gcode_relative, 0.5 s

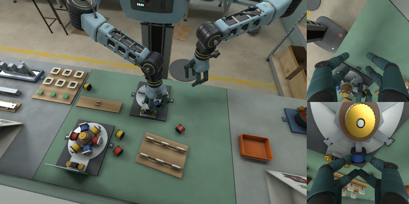R 494 105 53, 20 15 -97, -51 86 3, 27, tips 18 -20 130, 19 23 131, -19 6 126, -19 -4 126. L 354 246 116, 0 0 -100, 82 58 0, 38, tips 19 27 131, 19 -27 131, -19 -27 131, -19 27 131. Base. Camera 839 146 647, -52 -9 -85, -19 98 0

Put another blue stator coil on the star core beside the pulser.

T1 G91 G1 X-13.2 Y-7.1 Z-0.1 A0.0 B0.0 C0.0 S12.2
T1 M100 (thumb) -0.1 -0.8 1.3
T2 G91 G1 X0.0 Y-0.2 Z0.0 A0.0 B0.0 C0.0 S38.5
